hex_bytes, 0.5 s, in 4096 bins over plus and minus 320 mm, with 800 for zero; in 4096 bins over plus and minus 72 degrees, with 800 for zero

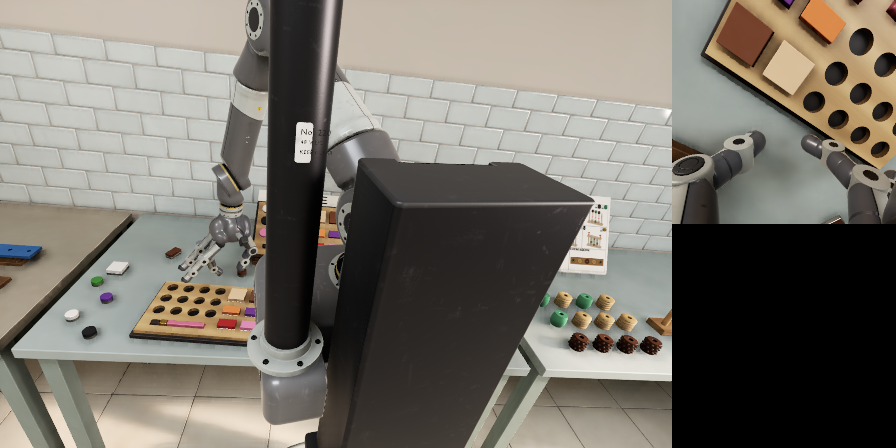R -241 619 810, -4 100 -3, -84 -5 -54, 38, tips 0 -32 176, 30 124 157, 0 29 178, -30 120 161. Base. Camera 689, 5 48 88, 99 -11 0

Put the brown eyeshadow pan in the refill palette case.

7256D186E8037DE9D0BE88008008008008008008008008008007F4808800800800
